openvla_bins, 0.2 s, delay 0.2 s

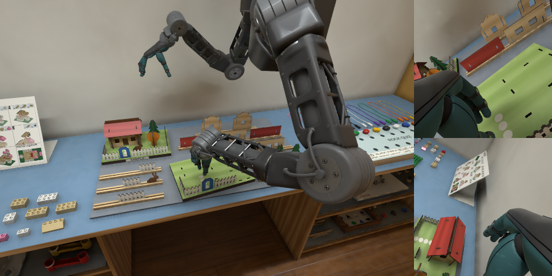R -220 -274 1014, 0 82 57, -100 -5 7, 96, tips 15 -12 123, 21 106 124, 4 106 125, -13 107 122. L -14 116 882, -1 83 56, 29 54 -79, 20, tips 15 -29 124, 23 -64 125, 6 -64 125, -10 -40 67. Base. Camera 705, 0 -82 -57

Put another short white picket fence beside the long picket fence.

128 128 128 128 128 128 255 128 128 128 128 128 128 128 128 128 128 128 128 93 126 127 128 130 129 53 128 128 128 128 128 128 128 128 128 128 128 128 128 128 128
